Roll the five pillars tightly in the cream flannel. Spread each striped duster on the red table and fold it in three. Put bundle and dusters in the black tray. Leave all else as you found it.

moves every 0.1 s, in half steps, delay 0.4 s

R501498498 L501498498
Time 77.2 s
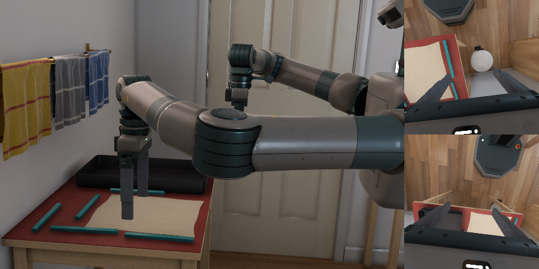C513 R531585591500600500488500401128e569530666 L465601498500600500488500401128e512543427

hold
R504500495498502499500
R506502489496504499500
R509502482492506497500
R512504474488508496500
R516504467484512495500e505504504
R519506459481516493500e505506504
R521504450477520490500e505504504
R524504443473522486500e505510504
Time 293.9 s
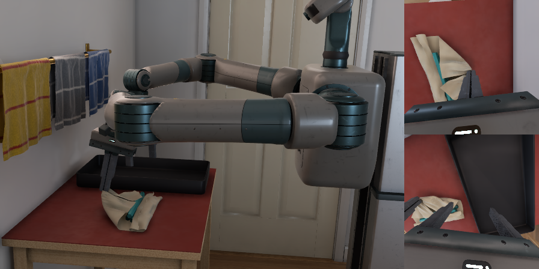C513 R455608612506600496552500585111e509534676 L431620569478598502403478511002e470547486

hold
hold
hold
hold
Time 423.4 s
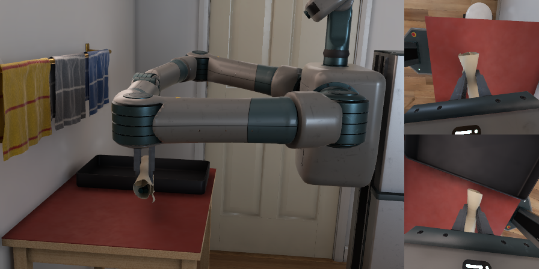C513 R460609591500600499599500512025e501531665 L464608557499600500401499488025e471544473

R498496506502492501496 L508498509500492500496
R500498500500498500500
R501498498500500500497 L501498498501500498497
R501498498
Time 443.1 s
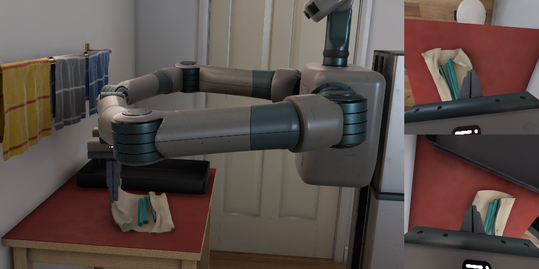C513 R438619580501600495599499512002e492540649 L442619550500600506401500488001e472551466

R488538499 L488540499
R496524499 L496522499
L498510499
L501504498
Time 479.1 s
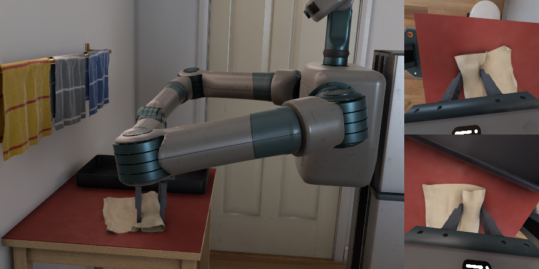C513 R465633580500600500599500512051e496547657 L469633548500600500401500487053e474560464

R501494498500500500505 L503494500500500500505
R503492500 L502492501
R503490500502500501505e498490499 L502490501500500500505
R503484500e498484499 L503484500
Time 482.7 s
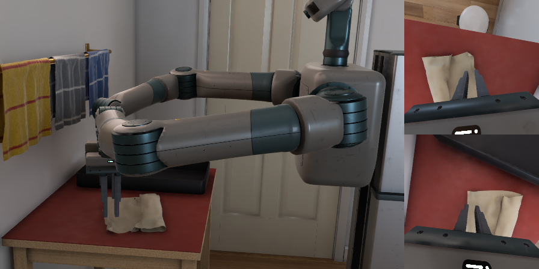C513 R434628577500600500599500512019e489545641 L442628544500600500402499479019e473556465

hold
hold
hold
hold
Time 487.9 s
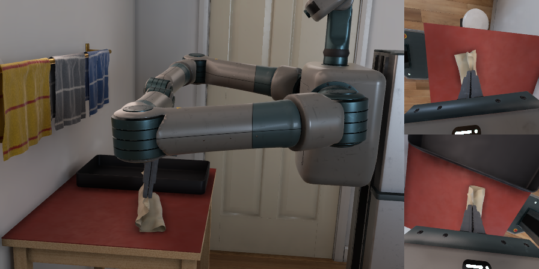C513 R465612581487599498598513512002e500534663 L468614548487599498402487487001e473549465

R530540503498500519500 L530532503498500519500
R524536501498500516500e506530512 L524528501498500516500
R517528501497500513500e504524505 L517522501497500513500
R510516500 L512512501
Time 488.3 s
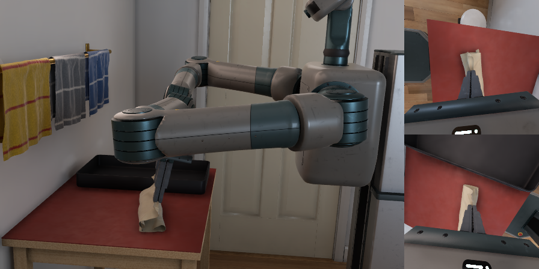C513 R472617582477597497597523512002e502538666 L475618549477597497403477488001e472552469

hold
hold
hold
hold
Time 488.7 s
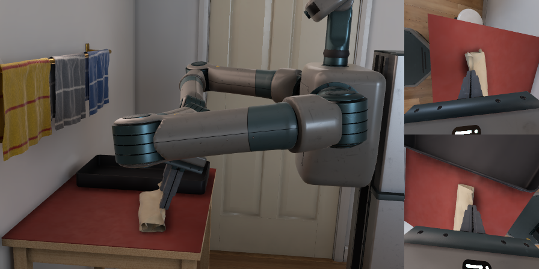C513 R476622583469595496594531511002e503542668 L478623549469595496406469488001e472555472

R504500498500500503500 L504500498
R506502499 L507502498500500503500
R508506499 L508506499
R510506500499500504500 L513508500499500504500
R512508501499500504500 L513508500499500504500
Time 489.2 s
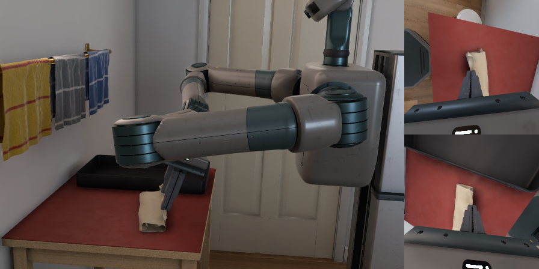C513 R476624583468595496594533511002e503543668 L479624549468594495406467488001e472555473

R512508501501500506500 L514508501499500504500
R512510501501500506500 L514508501499500504500
R513510500 L514508501499500504500
R510508500499500504500 L512506501e497494510
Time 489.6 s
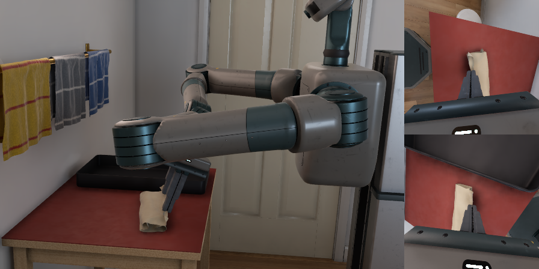C513 R477625583466594496593535511002e503544668 L480625549466594495407465488001e472556474

R507504501 L510504500500500503500e497484510
R506502499 Le498484506
hold
hold
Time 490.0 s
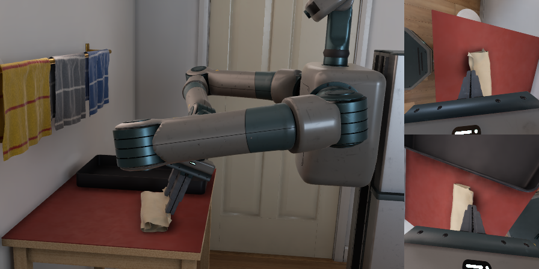C513 R479627583463593496592537511002e503547668 L482627550464593495408463488001e471557477

hold
R500500500501500496500 L501502498500500497500
R498502499501500493500 L501504498501500493500
R497506498501500488500 L501508498501500486500
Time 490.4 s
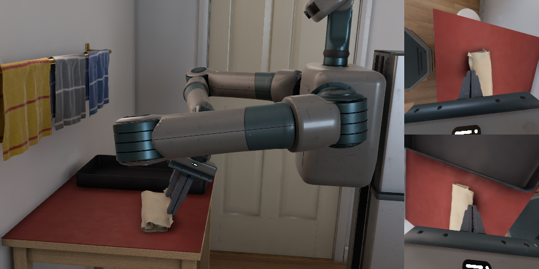C513 R479627583463593495592538511002e503547669 L483627550463593495408462488001e471555478

R496510499502500484500 L498512499502500481500
R496512499503500480500 L497514498503500480500
R496512499503500480500 L498514499504500478500
R497512498503500480500 L498512499504500478500
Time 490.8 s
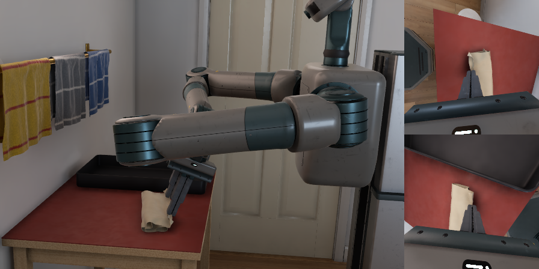C513 R479628583465594496593535511002e503547669 L483627550465594495407465488001e471555477

R497512498503500477500 L498512499503500477500
R497510498503500477500 L498510499503500477500
R497510498503500477500 L497510498504500478500
R497508498503500480500 L497508498505500481500
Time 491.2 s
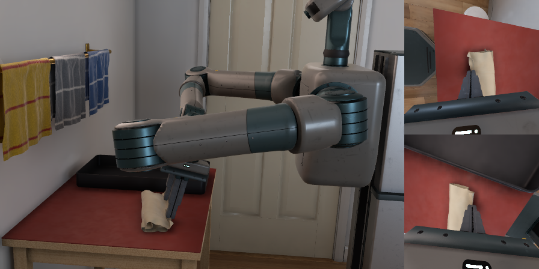C513 R478630583476597497596525512002e502546667 L482630550476597496404476488001e472557473

R498506499502500484500 L498506499503500487500
L500502500502500491500
hold
hold
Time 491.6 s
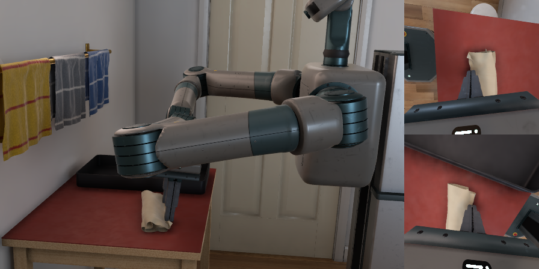C513 R477632583490600499599510512002e500546664 L481632549491600498401491488001e473559467

hold
hold
hold
hold
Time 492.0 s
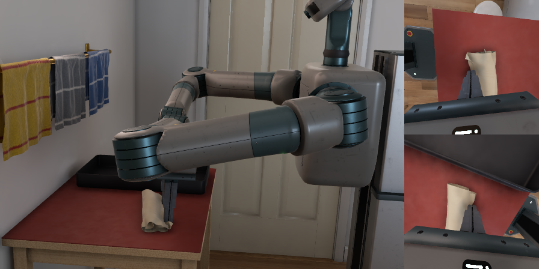C513 R477633583494600499599506512002e500546664 L481632549495600499401495488001e473559466

hold
hold
hold
hold
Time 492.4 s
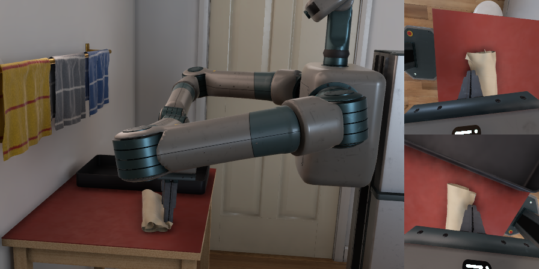C513 R477633583494600499599506512002e500546664 L481632549495600499401495487001e473559466

hold
hold
hold
hold
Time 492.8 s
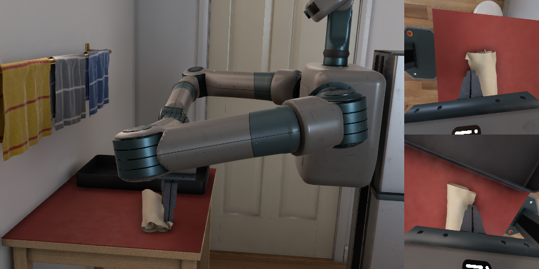C513 R477633583494600499599506512002e500546664 L481632549495600499401495487001e473559466

R506498499501498493510 L506500499501500493510
R508498499503498487500 L508498499501500488500
R510498500e493494487 L510500497
R510500500501500493500 L510500497
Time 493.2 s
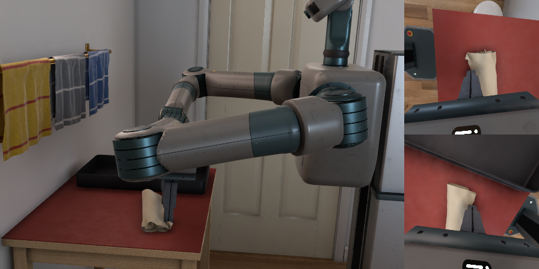C513 R477633583494600499599506512002e500546664 L481632549495600499401495487001e473559466

L508500499
R509500502 L509500502
R513500503 L513500500
R518500506 L520500497
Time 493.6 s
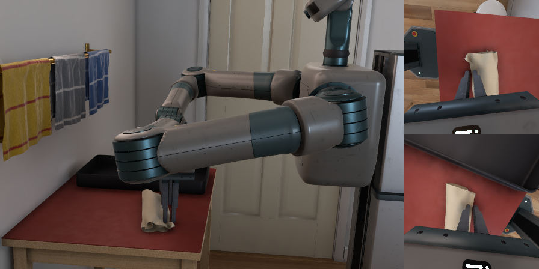C513 R478633583500600500599500513012e499546662 L482633549500600500401499487011e474560466

R527498511 L529498495
R533496513500500500503 L536498493500500500504
R532490514 L533490493
R525482514500500500507 L526480492500500500507
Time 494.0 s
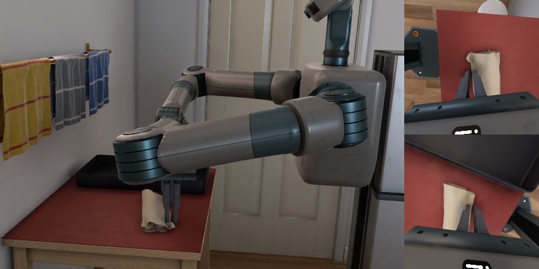C513 R480633583500600500599500512012e500546663 L484633549500600500401500487012e474560465

R513470510 L516470492e498480496
R505464506501500498508 L506464492500500500508e496470495
R494464505 L495464491e499474489
R481468505500500500508 L484468488500500497508e501478486
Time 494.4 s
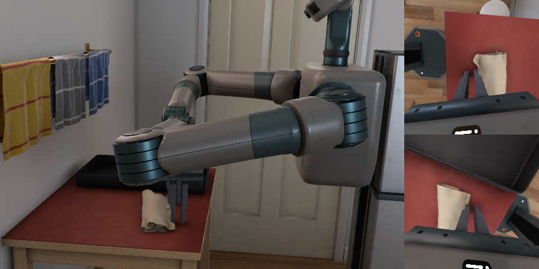C513 R484632586500600500599500512021e502545666 L489632548500600500401499487022e474560465

R472472504 L475472486
R466476504500500500509 L471476485500500500509
R465478503 L468478486
R465478503500500500507 L467478484500500500506
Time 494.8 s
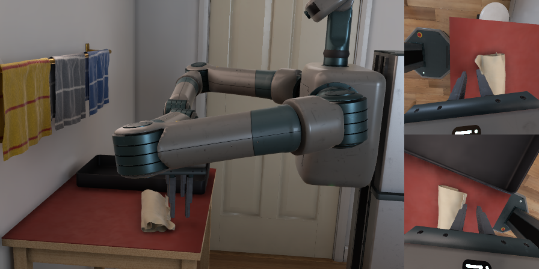C513 R484627587500600500599500512037e502542667 L489627547499600500401499487038e473557464

R464484505 L465484483500500500500
R463490509502500501506 L465490480500500500506
R463498512 L467498477
R462500513502500501506 L468500476500500500506
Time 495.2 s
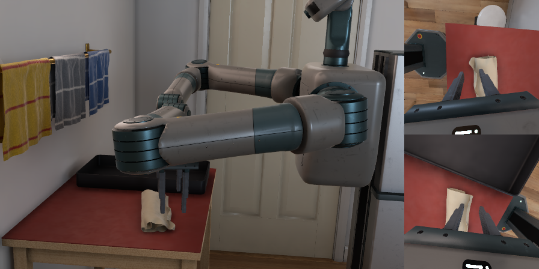C513 R478623587501600500599499512053e502539667 L483623544500600500401500487053e474553460

R462502513 L467502474
R462504513499500502503 L468504476499500502503
R469504511 L473504479
R477502510e498496496 L479502484
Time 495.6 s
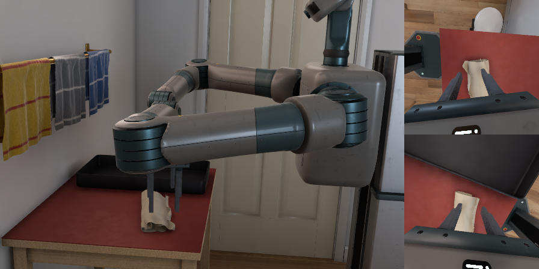C513 R471622589501600500599499512065e502539667 L477622541500600500401500487065e475552456

R487500507e498494496 L487500490
Re496498495
hold
R501498498
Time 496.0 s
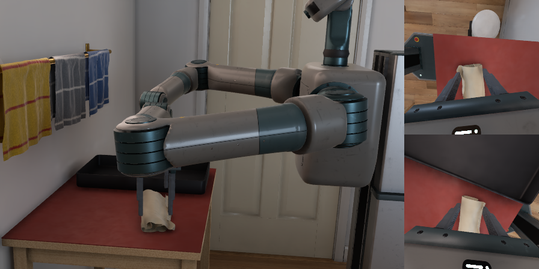C513 R466623591501600500599500512068e502540667 L472623537500600499401500487068e476552453

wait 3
R501502498 L503502500
R498508499 L501508498503500500503
R496514499 L500514500
R496518499 L498518499
R497520500 L500520500
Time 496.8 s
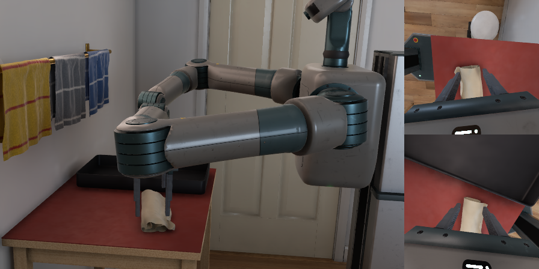C513 R465623592500600500599500512068e502539666 L471623537500600499401500487068e476553453

R500522500 L502522501500502500500
R504522501 L504522501
R507522501 L506524502
R507522501 L506522499
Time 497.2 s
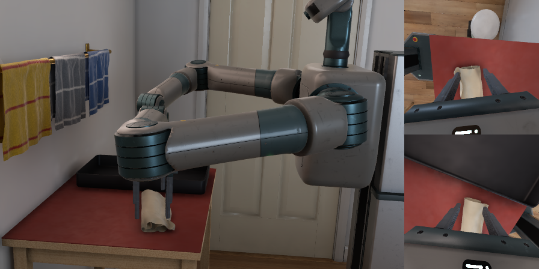C513 R464625591500600500599500512068e501541666 L471625537500600500401500487071e477555452

R506522499 L506522499
R504518501 L503518500
R503514500 L503514500
hold
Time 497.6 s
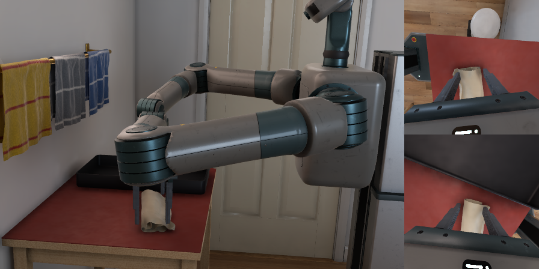C513 R464629592500600500599500512068e501543666 L471629537500600500401500488071e477557452

hold
hold
hold
R503498500500500500494 L502500501500500500491
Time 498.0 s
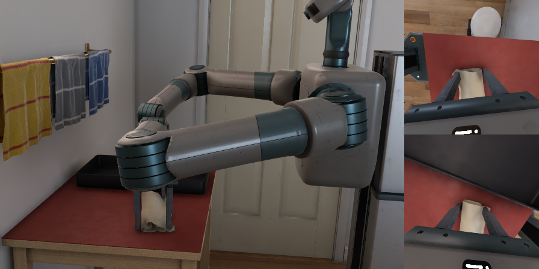C513 R464632592500600500599500512068e501545666 L472632537500600500401500488071e477559452

Le499494502
hold
hold
L501498498
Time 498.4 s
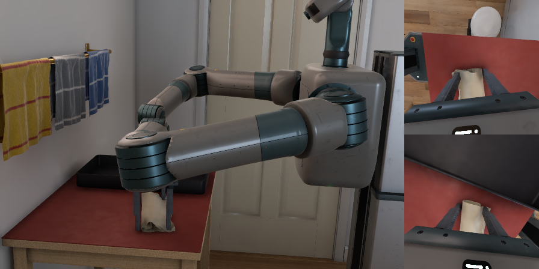C513 R464633592500600500599500512067e501545666 L472633537500600500401500488071e477559452

hold
R500498500500500500492 L501498498500500500490
L502498501500500500490
hold
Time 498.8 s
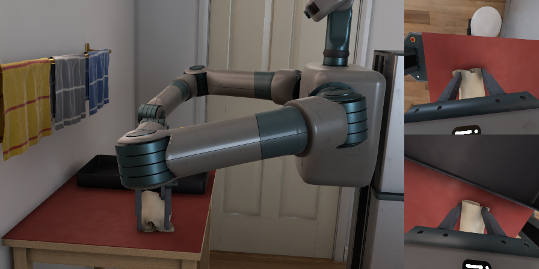C513 R465633592500600500599500512062e501545666 L472633537500600500401500488062e477558452

hold
L501498498
hold
L501498498502500501503
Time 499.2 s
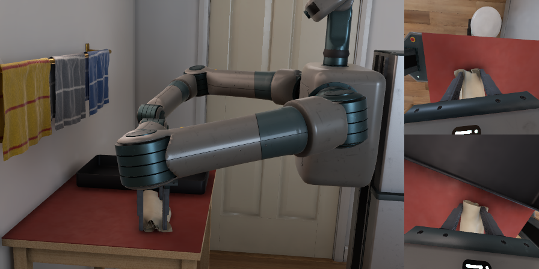C513 R464633592500600500599500512054e501545666 L472633537501600500401501488052e477558452

hold
L503498500500500500497
hold
hold
hold
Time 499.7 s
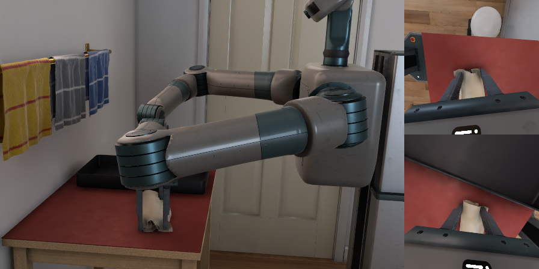C513 R464633592500600500599500512054e501545666 L472633537500600501401500488055e477558452

hold
hold
hold
L502498501500500500503
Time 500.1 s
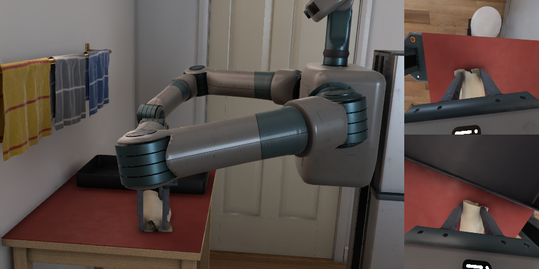C513 R464633592500600500599500512054e501545666 L472633537501600501401501488052e477558452

hold
hold
L501500498499500502497
hold
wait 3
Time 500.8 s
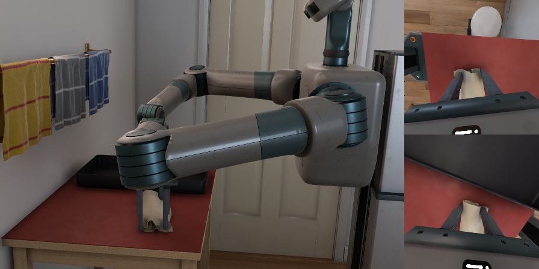C513 R464633592500600500599500512054e501545666 L472633537501600500401501488055e477558452

hold
hold
L502498501502500501503
hold
L503498500500500500497
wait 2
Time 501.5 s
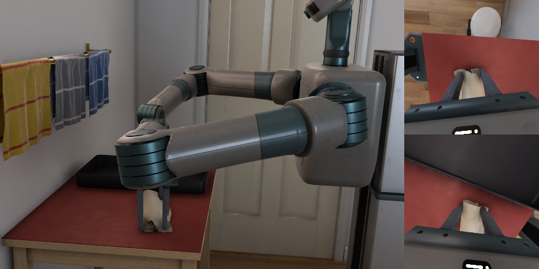C513 R464633592500600500599500512054e501545666 L472633537500600500401500488053e477558452

hold
hold
hold
hold
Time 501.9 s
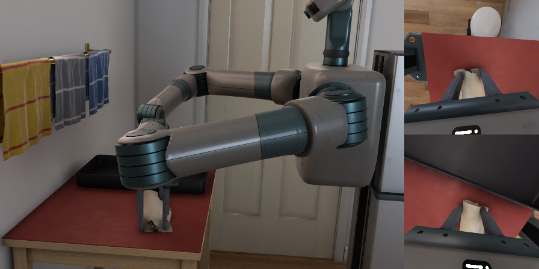C513 R464633592500600500599500512054e501545666 L472633537500600500401500488052e477558452

L500498500500500500503
hold
L502498501500500500497
hold
L503498500
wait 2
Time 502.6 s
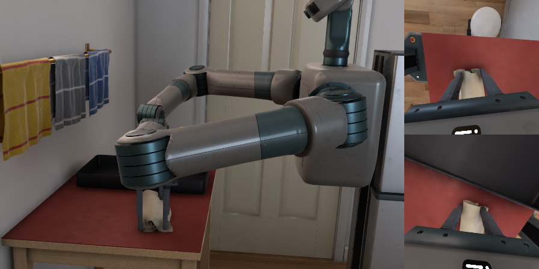C513 R464633592500600500599500512054e501545666 L472633537500600500401500488055e477558452

hold
L501498498502500501503
hold
hold
L502500501500500500497
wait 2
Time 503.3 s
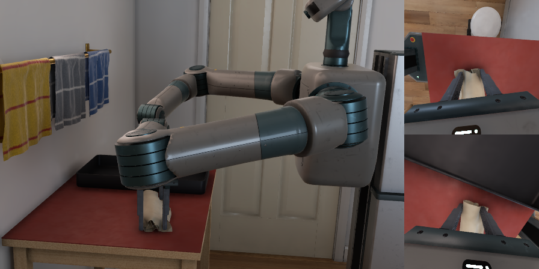C513 R464633592500600500599500512054e501545666 L472633537500600500401500488055e477558452

L503498500
hold
R503498500502500501490 L503498500500500500493
R503498500502500501490
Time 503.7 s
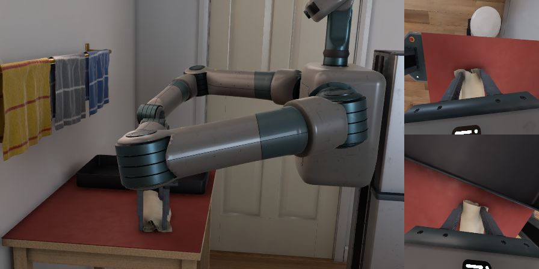C513 R464633592500600500599500512054e501545666 L472633537500600501401500488052e477558452

L500498500
R501498498500500500500
R500498500500500500492 L500498500500500500491
hold
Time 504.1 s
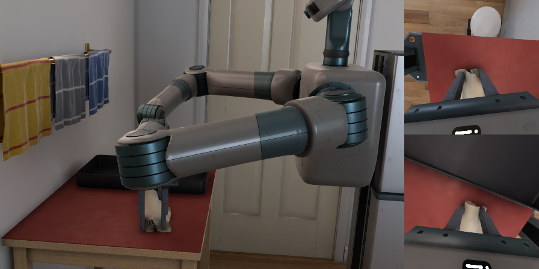C513 R464633592500600500599500512044e501545666 L472633537500600500401500488045e477558452

hold
hold
R503500500500500500492 L503498500500500500493
hold
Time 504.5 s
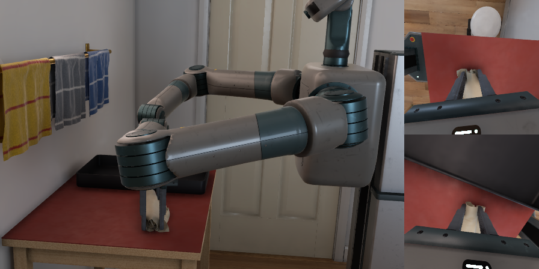C513 R464633592500600500599500512036e501545665 L471633537500600500401500488036e477558452

L501498498
R501498498
R501498498500500500493 L500498500500500500493
hold
R502498501500500500493 L500500500500500500492
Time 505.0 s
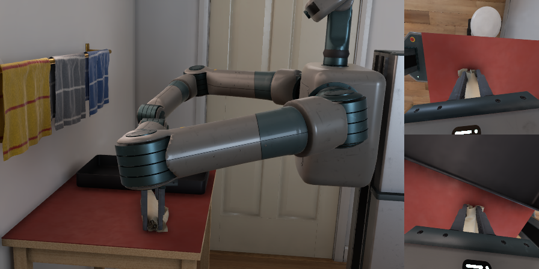C513 R464633592500600500599500512028e501545665 L472633537500600500401500488029e477558452

hold
R502498501500500500495 L501500498500500500495
hold
R501498498500500500495 L501498498500500500495
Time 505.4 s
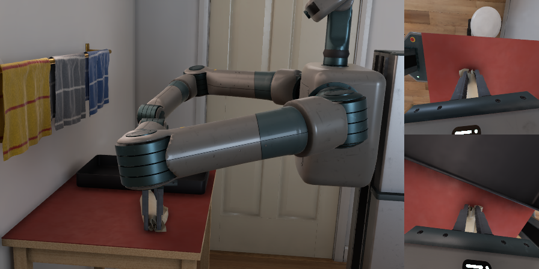C513 R464633591500600500599500512022e501545665 L471633537500600500401501488022e477558452

R501498498500500500495 L500498500499500502495
hold
hold
hold
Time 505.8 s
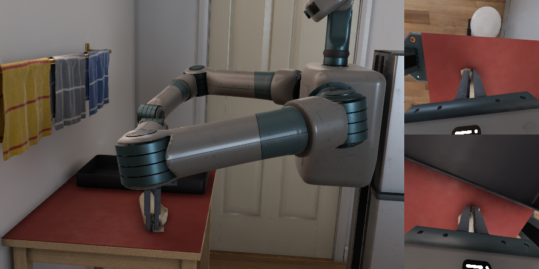C513 R464633592500600500599500512011e501545665 L471633537501600501401501488011e477558452

R501498498500500500490 L503500500500500500490
hold
hold
hold
